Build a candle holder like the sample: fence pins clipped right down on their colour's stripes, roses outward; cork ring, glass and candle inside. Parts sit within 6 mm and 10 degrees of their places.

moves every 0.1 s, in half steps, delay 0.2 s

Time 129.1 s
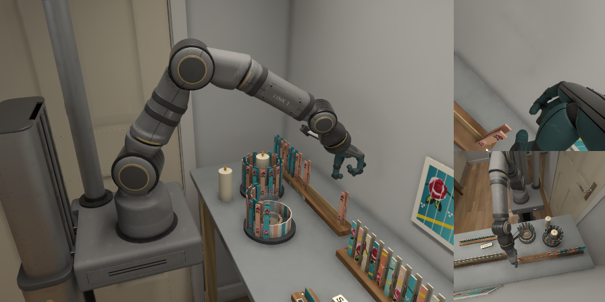C525 R579616459500600500595500531015t514520591i514560591m505536562e485536438

R500560500
R500568500t500502500i500498500
R502564500
R502552500t500506498i501494498m500500498
R500532500t500500499i500499500m500500501
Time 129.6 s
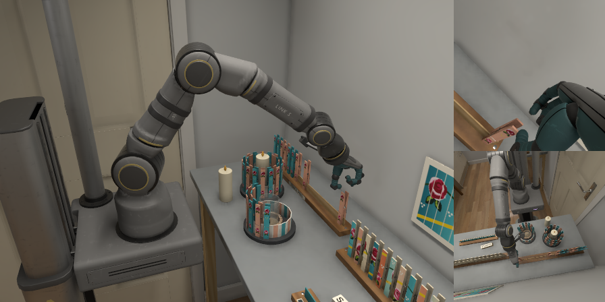C525 R579626459500600500595500531014t514521591i514559591m505536562e489538437

Rt500504499i501495499m500500499
Rt500498501i500501501m500500501
Rt500501500i500498500
Rt500498501i499502501
hold
Rt500504501i500496501
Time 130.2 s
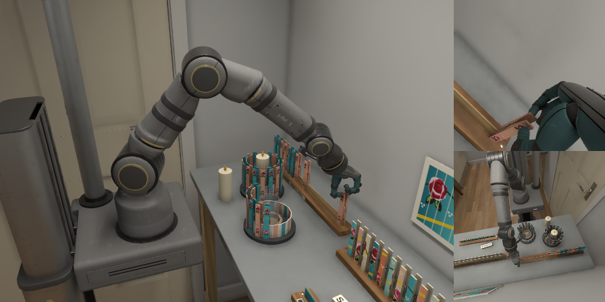C525 R579631459500600500595500531010t514523590i514555591m505536562e492540437

R500500500500498500500
hold
Rt500503500i500500499
hold
Rt500497499i500498499
Rt500502497i501492497m500500499
Rt501508495i502488495m500500497
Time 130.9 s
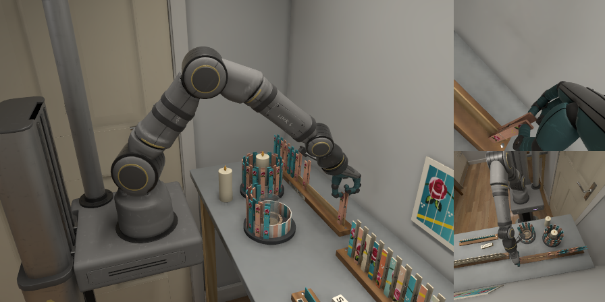C525 R579631459500600500595500532005t514528591i515554592m505536562e492540436

R500498498t502512493i503486492
Rt502512494i503487493m500500497
Rt502513494i503487493m500500497
Ri503487493
Rt501513494m500500497
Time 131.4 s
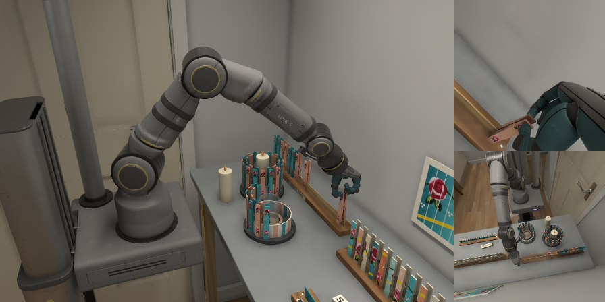C525 R579631459500600500595500532002t515528589i515549591m506536559e492540436

R500500500t501513493i503487492
hold
Rt501514493i503487492m500500498
hold
hold
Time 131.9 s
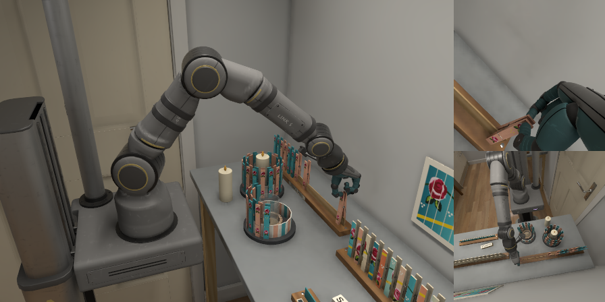C525 R579631459500600500595500532001t515529589i515548591m506536555e492540436

Ri503487492m500501499
hold
R500486500
R500470500
R500444500
R500424498
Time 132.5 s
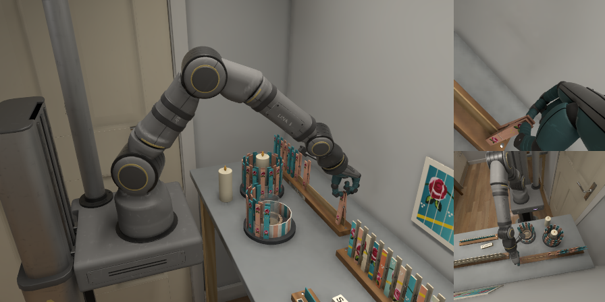C525 R579630459500600500595500532001t515529590i515548592m506537553e492540436

R496424499500486500500
R492438499500464500500
R484458501500436500500
R477474502500414500500
R471484505502400500500
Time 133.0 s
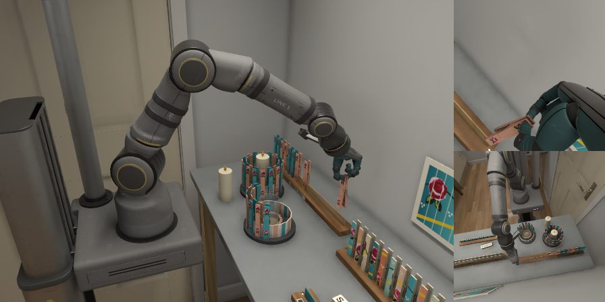C525 R578617459500600500591500542001t515529590i515548592m506537553e486537435

R469492504502394500500
R467496504502392500500
R465498504502390500500
R462500505502390500500
R462504505500390500500
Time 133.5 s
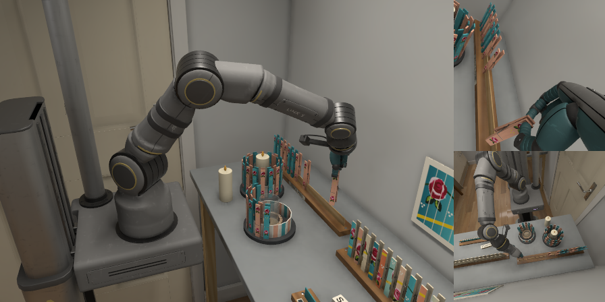C525 R572615460500600499543500590001t515529590i515548592m506537553e490541424

R462506505500392500500
R460506505500392500500
R458506505500392502500
R458506505500392502500
R458508507500392502500
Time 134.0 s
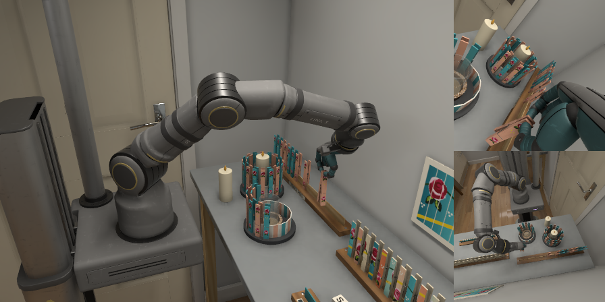C525 R565615461501600500467500594001t515529590i515548592m506537553e500551421

R456508506500392502500
R454508508500392500500
R452508507500392500500
R450508507500396500500
R448510507498402502500
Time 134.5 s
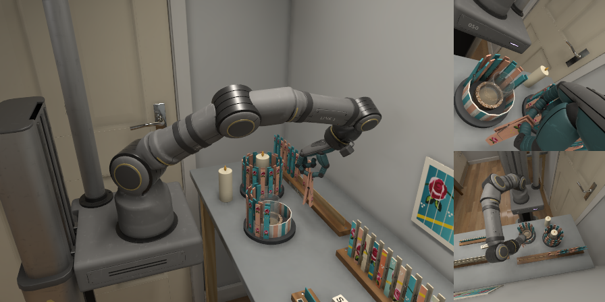C525 R556617463500600500411500545001t515529590i515548592m506537553e507558427

R450508507498420502500
R456508506500442500500
R471504503500468500500
R484502499
R494500499500496500500
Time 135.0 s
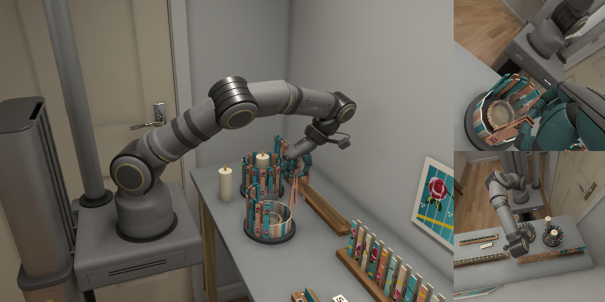C525 R546619464500600500401500487001t515529590i515548592m506537553e506555432

hold
hold
R502504500
R504512501
R504522501
R502532500i503486491
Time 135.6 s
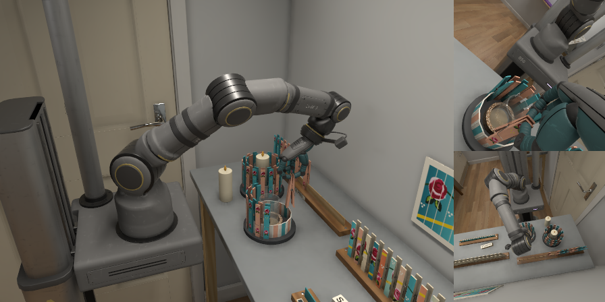C525 R544619464500600500401500484001t515529590i515548592m506537553e505554432

R500540498
R500546498
R500544498
R500540500
R500530500
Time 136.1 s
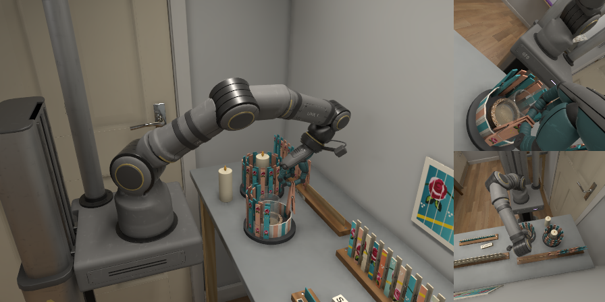C525 R545626464500600500401500484000t515529590i516547592m506537553e507557432

R500520500
hold
hold
hold
hold
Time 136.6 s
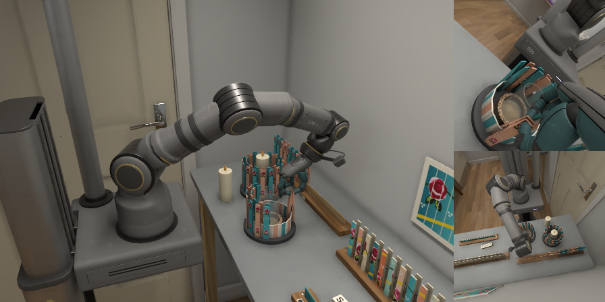C525 R545632465500600500401500484000t515529590i516547592m506537553e508559432

Rt500506497i501493496
R500500498500498500500t500500501i500499500
Rt500499500i500501500
Rt500499499i500500499
Rt500499499i500500499
R502498500t500498500i500500499
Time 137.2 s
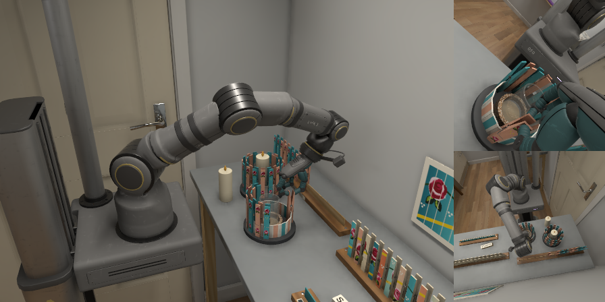C525 R545632464500600500401500483004t515527591i515551593m506537553e508559432

R500484500t500492500i500508499m500499503
R500468500500504500500t499491501i499510498m500500505
R501456504500512500500t499495500m500500505
R502450511500526500500i500503500m500500505
R505450527500552500500t500501500i500499501m500500505
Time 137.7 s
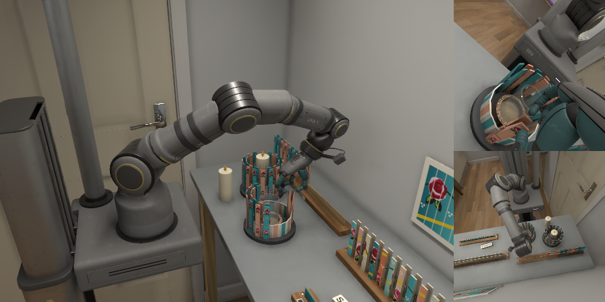C525 R545629465500600500401500484017t514519591i514559591m506537557e508558432

R508454544500576500500
R510458559500594500500
R510460567502602502500
R511462571502608502500
R511466571502610500500
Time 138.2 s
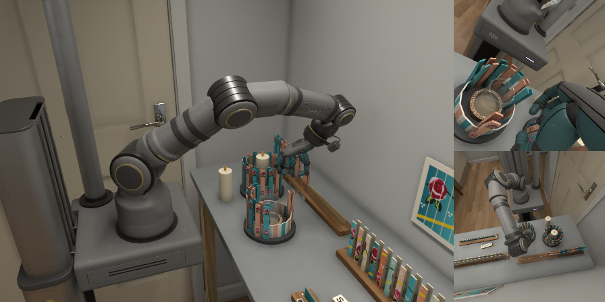C525 R546620472501600499404501528016t514519591i514559592m506537562e506555432

R511468573500610500500
R511472573502610500500
R511474575502610500500
R513478575502610498500
R512482577500610498500
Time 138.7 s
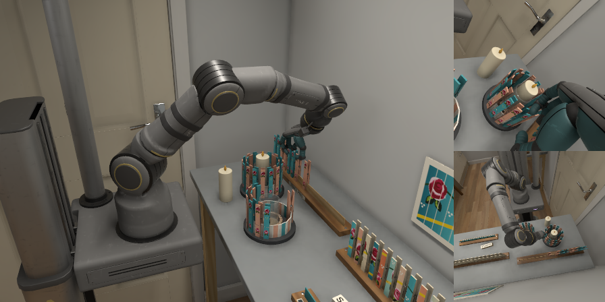C525 R548613487500600499450500587016t514519591i514559592m506537562e499547430

R514486578500610500500
R514494578500610500500
R516500580500608498500
R519510583500608498500
R521520585500608498500
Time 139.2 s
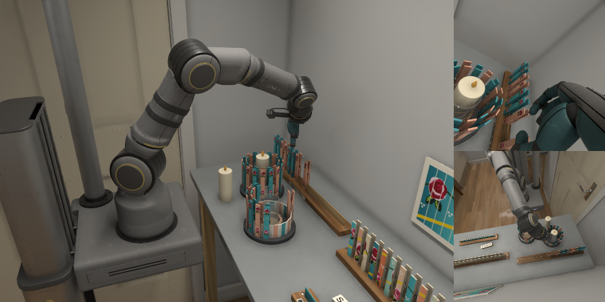C525 R551610503499600499525501597016t514519591i514559592m506537562e487537436

R525534588500604498500
R527546586501598496500
R525556574501584494500
R521562555499566494500
R515560531499544494500
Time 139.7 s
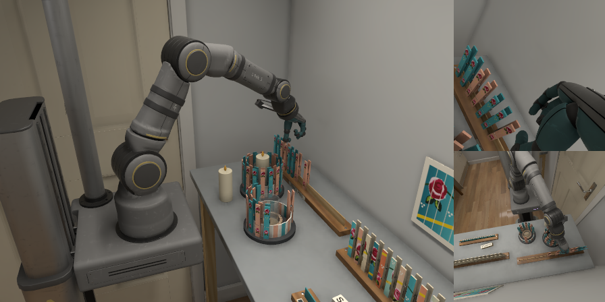C525 R555617520497600500584502555016t514519591i514559592m506537562e481537455

R508558514499524496500t500502500i500498500
R503550505t500502499i500498499
R500542500t501506498i501494498m500500498
R500528498500502500500t500500499i500499500m499500500
Rt500503499i500496499m500500499
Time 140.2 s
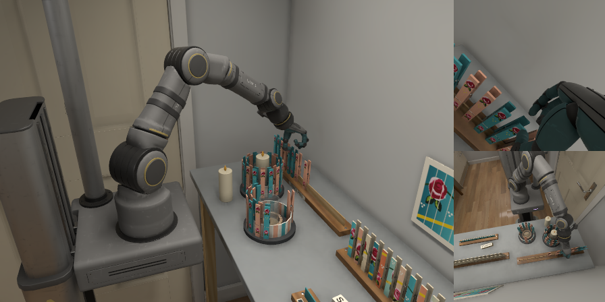C525 R558628526500600500595500532014t514521590i514557591m506537562e479544471

Rt500499501i500502501m500500501
hold
hold
hold
hold
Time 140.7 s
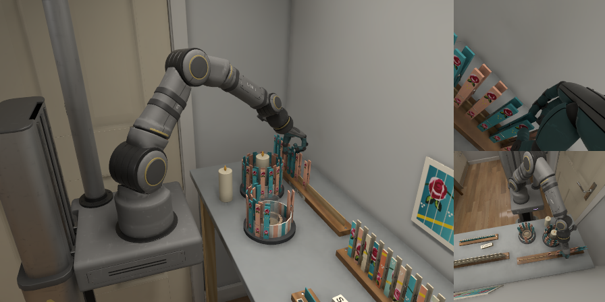C525 R557631526500600500595500531012t514522590i515557591m505537562e480546473

hold
R503498496
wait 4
R498500500t500505500i500495500
hold
Ri500495500
Ri500500499
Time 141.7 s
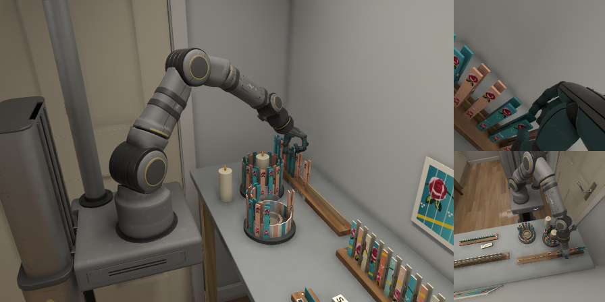C525 R558631526500600500595500531011t514523590i515556592m505537562e480546473

R500498498500498500500i500501500
Rt500501500
Rt500502500
R500500500500500500500t500502500
Rt500503500
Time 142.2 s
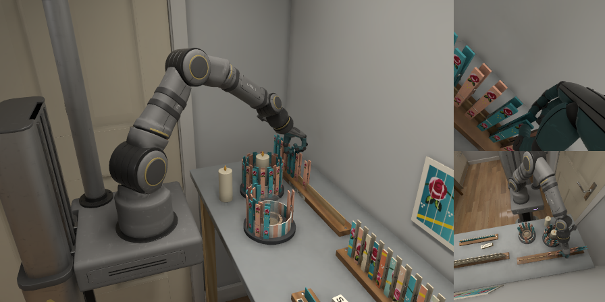C525 R557631526500600500595500532006t514527590i515554592m505537562e480545472

Rt500498500i500499500
Rt501503497i501494497m500500499
Rt501509495i502489495m500500497
Rt502513493i503486493
Rm500500497
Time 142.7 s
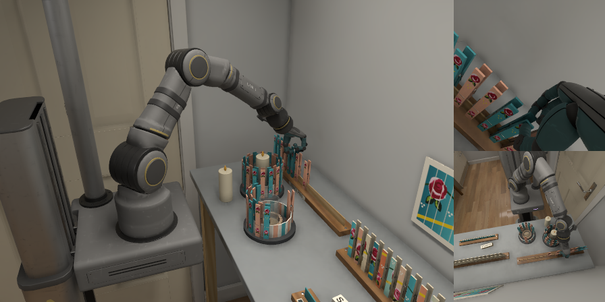C525 R557631526500600500595500532003t515529590i515553591m505537562e480546473

Rt502513493m500500497
Ri500488493
Rt501513493m500500497
Ri500488493
hold
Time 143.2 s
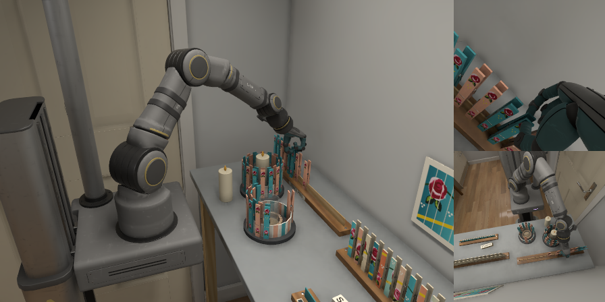C525 R557631526500600500595500532001t515531589i516551591m505537557e480546473

Rm500500498
hold
hold
Rm500501498
hold
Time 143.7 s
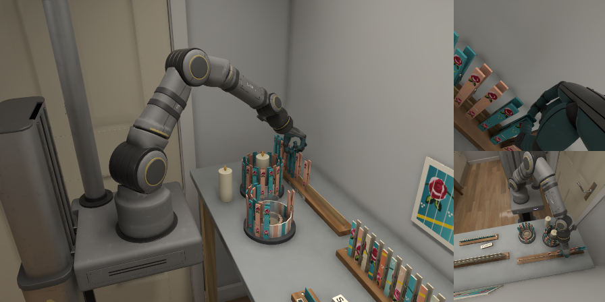C525 R557631526500600500595500532000t515531589i515551591m505537554e480546473

hold
hold
Rt502513493i503487493
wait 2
Rt502514492i503486492
hold
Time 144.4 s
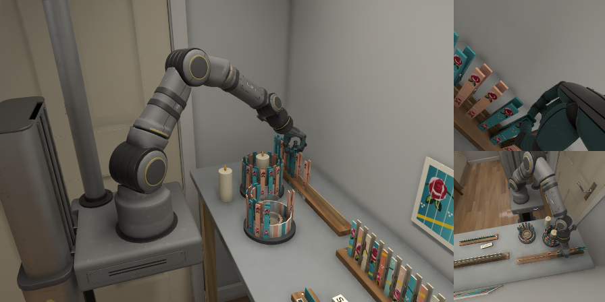C525 R557631526500600500595500532000t515531590i515550591m505538552e480546473

hold
hold
R500482498
R500458498500502500500
R500418498
